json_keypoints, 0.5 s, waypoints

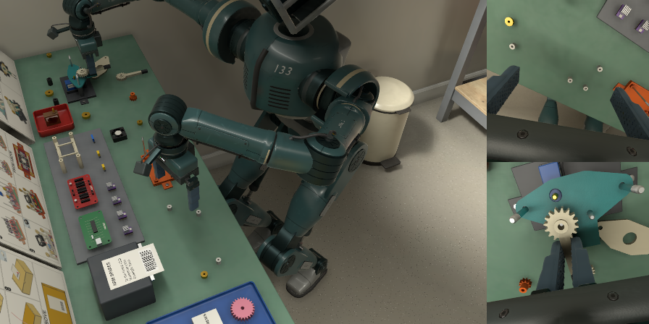R 369 -500 891, 0 0 -100, -29 -96 0, 10. L 508 134 991, 0 0 -100, 0 -100 0, 110. Base. Camera 899 772 1839, -47 -51 -72, -75 66 2
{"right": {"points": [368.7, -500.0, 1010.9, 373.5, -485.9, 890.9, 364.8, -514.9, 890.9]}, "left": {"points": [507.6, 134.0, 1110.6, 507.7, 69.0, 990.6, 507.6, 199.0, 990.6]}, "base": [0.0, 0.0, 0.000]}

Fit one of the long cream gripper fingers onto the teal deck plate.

{"right": {"points": [368.9, -500.1, 1000.2, 373.1, -487.6, 880.2, 365.4, -513.2, 880.2]}, "left": {"points": [507.5, 134.0, 1110.7, 507.7, 69.0, 990.7, 507.6, 199.0, 990.7]}}
